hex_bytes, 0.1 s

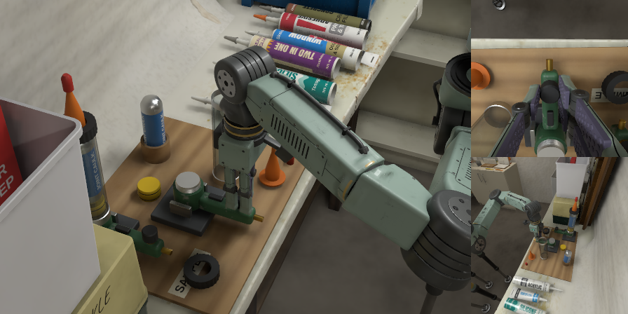R 15 793 786, 0 100 0, -42 0 -91, 23. Base. Camera 877, 0 67 74, 100 0 0

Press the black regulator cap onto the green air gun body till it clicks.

7F07FF816800800800FF7800800800
